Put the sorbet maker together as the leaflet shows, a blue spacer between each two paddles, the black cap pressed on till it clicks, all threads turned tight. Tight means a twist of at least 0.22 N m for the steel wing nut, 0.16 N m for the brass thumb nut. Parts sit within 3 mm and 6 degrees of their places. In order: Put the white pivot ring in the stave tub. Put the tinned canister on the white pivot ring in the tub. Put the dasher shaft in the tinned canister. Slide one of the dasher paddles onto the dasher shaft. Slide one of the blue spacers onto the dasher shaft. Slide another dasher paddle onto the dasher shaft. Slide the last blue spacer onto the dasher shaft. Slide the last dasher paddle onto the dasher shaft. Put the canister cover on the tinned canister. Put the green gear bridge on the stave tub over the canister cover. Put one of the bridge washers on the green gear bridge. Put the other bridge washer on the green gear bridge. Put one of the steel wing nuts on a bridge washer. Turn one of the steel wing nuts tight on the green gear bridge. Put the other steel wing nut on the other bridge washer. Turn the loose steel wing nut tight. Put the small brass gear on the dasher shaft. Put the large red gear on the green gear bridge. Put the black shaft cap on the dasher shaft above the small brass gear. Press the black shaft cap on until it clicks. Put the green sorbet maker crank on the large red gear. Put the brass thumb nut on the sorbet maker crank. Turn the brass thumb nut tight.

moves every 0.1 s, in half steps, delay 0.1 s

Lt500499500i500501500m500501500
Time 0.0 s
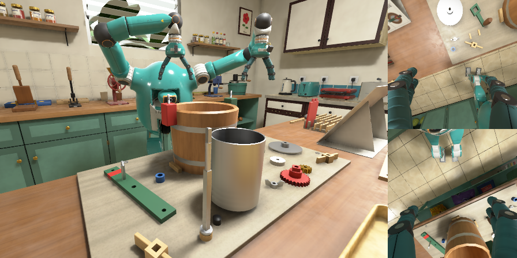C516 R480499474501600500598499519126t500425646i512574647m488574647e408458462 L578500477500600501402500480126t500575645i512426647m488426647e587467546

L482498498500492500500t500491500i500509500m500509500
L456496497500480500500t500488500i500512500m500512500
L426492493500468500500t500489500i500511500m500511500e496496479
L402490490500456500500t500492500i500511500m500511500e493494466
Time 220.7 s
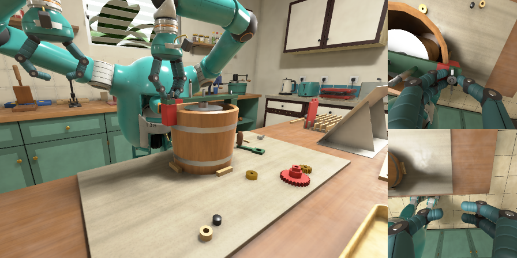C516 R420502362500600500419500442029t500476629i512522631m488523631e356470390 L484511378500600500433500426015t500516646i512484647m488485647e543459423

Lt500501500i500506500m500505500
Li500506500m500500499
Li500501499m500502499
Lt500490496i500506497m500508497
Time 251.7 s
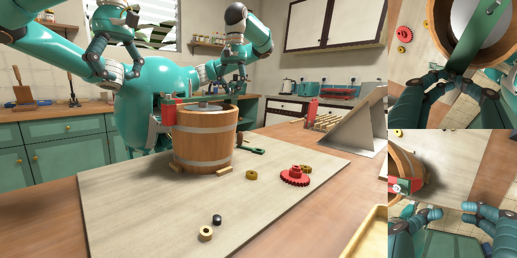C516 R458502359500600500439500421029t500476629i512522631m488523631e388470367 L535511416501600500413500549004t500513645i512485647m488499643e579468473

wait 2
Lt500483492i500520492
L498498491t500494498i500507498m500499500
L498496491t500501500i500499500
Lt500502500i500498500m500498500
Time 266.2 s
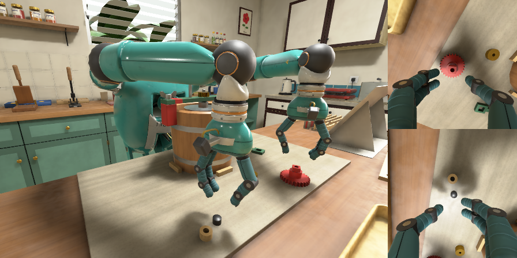C516 R516555326500600500422500563033t500474646i512524647m488525647e452493364 L575548367500600500409500542048t500533645i512468646m488468646e557493439

hold
hold
L498524498
L496548497
L498558500
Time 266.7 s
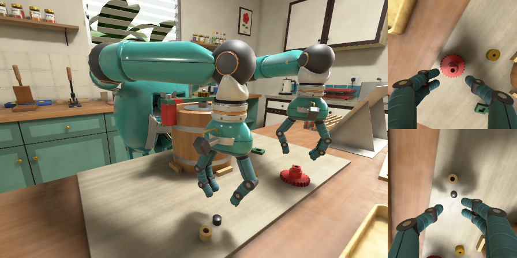C516 R516554326500600500422500563033t500474646i512524647m488525647e452493364 L575550366500600500409500542048t500533645i512468646m488468646e557494439

L498550498
L498542500
L498532500
L500516500
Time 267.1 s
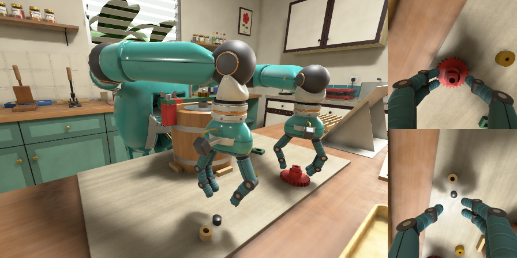C516 R516555326500600500422500563033t500474646i512524647m488525647e452493364 L574561366500600500409500542048t500533645i512468646m488468646e557499439

hold
L500500500
hold
hold
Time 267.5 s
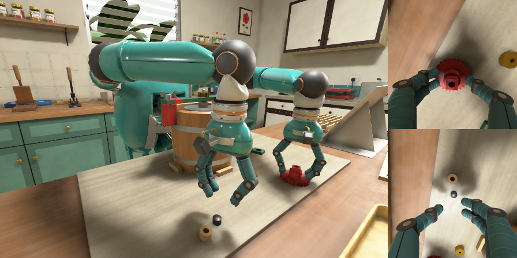C516 R516555326500600500422500563033t500474646i512524647m488525647e452493364 L574563366500600500409500542048t500533645i512468646m488468646e557501439

hold
Lt500495500i500505500m500504500
hold
Lt500495500i500505500m500504500
Lt500495500i500505500m500504500
Lt500495500i500505500m500504500
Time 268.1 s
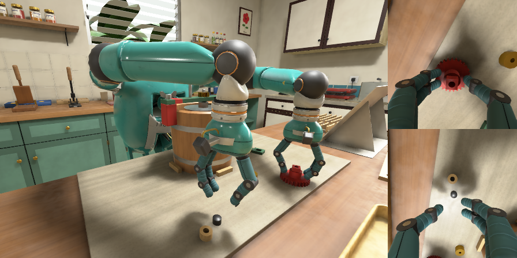C516 R516555326500600500422500563033t500474646i512524647m488525647e452493364 L574563366500600500409500542040t500529645i512472646m488472646e558501439

Lt500495500i500505500m500504500
Lt500495500i500505500m500504500
Lt500495500i500505500m500504500
Lt500501500i500505500m500504500
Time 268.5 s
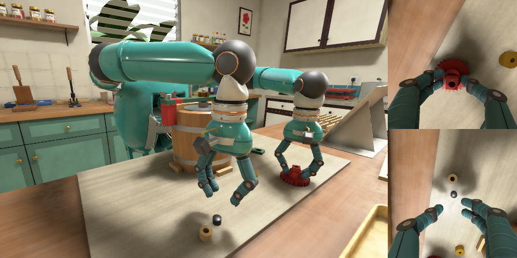C516 R516555326500600500422500563033t500474646i512524647m488525647e452493364 L574563366500600500409500542029t500523646i512478646m488476646e558501439

Lt500501500i500505500m500504500
Li500499500m500504501
Li500499500m500504501
Lt500498500i500502500m500500499
Lt500493498i500507498m500504498
Lt500488496i500510497m500508497
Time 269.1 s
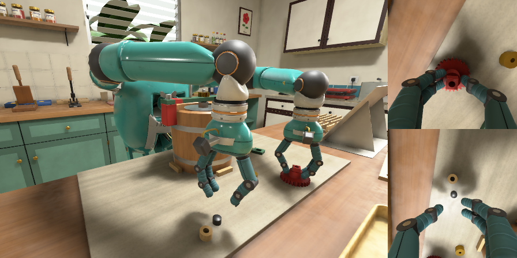C516 R516555326500600500422500563033t500474646i512524647m488525647e452493364 L574563366500600500409500542026t500523646i512481647m488480647e558501439

hold
Li500509497m500509497
hold
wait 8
L500468500
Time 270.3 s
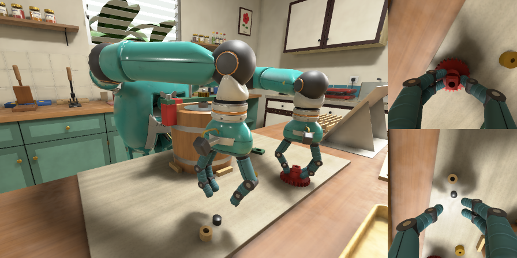C516 R516555325500600500422500563033t500474646i512524647m488525647e452493364 L574563366500600500409500542023t500522645i512482646m488481646e558501439

L500432500500504500500
L498404500500506500500t500489496i500509497
L496394501500508500500t500488496i500510497m500509497
L487388505500508498500t500487495i500511496m500510496
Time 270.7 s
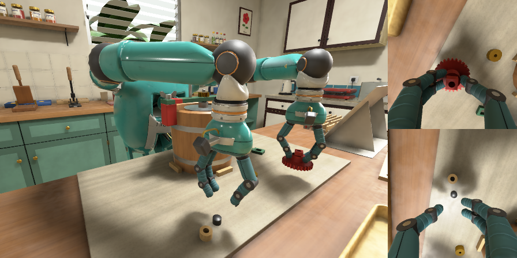C516 R516555326500600500422500563033t500474646i512524647m488525647e452493364 L574548366500600500410500545023t500522645i512482646m488481646e557494439

L475390513500510498500t500485495i500512496m500512496
L457398522502512500500
L441408529502514502500
L426422534500516500500e520446533
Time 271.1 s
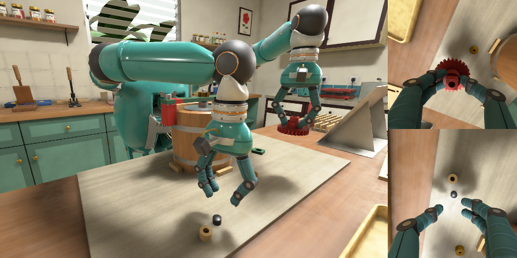C516 R516555326500600500422500563033t500474646i512524647m488525647e452493364 L567526369500600500414500552023t500521645i512482646m488481646e558482442

L417434538500516500500
L412444541502516500500
L408448543502516502500
L408448543500518502500
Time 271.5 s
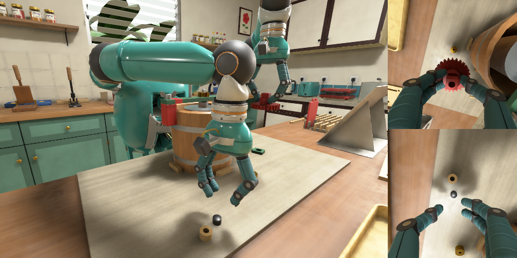C516 R516555326500600500422500563033t500474646i512524647m488525647e452493364 L549512378501600500421501562023t500521645i512482646m488481646e562472448

L407448545500518502500
L408450543502516500500
L406448542502516500500e474452507
L406450542502516500500e469444512
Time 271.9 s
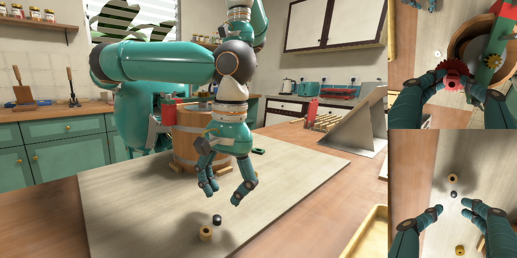C516 R516555326500600500422500563033t500474646i512524647m488525647e452493364 L529501387501600500430501571023t500521645i512482646m488481646e561465451

L410450543502516502500e468452508
L421456537502514502500
L439464529500512500500
L466480516
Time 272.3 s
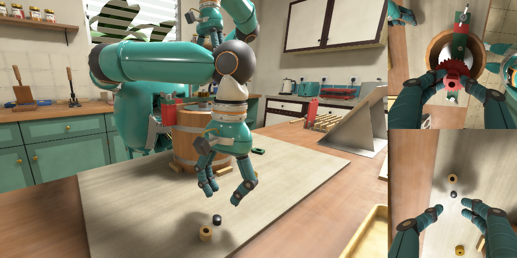C516 R516555326500600500422500563033t500474646i512524647m488525647e452493364 L511491396500600500438500579023t500521645i512482646m488481646e554455452

L489494506
L500500500
hold
hold
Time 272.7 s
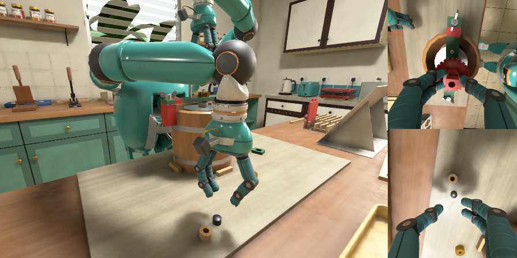C516 R516555325500600500422500563033t500474646i512524647m488525647e452493364 L508490397500600500440500580023t500521645i512482646m488481646e552453452

hold
L484502487
L468506475500500502500
L461508470
L465508471498500500500
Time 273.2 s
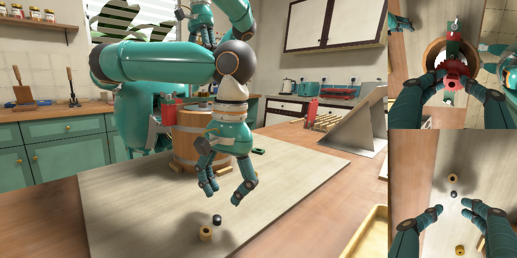C516 R516555326500600500422500563033t500474646i512524647m488525647e452493364 L505490394500600500440500580023t500521645i512482646m488481646e549454450

L475506481
L486502489498498500500
L495504495
L498508500
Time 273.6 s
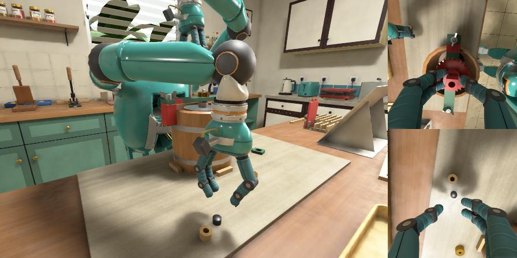C516 R516555325500600500422500563033t500474646i512524647m488525647e452493364 L499492390500600499439501579022t500521645i512482646m488481646e544454446

L500512500
L502512500
L502512500
L500510500
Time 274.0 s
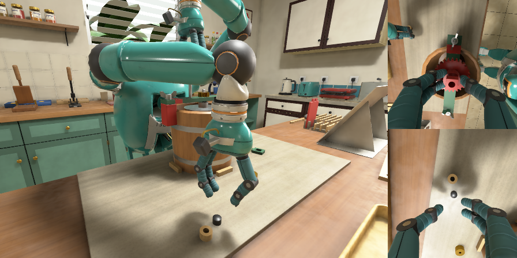C516 R516555326500600500422500563033t500474646i512524647m488525647e452493364 L499494389500600499439501579022t500521645i512482646m488481646e545455445

hold
hold
hold
L500506500
L500512500
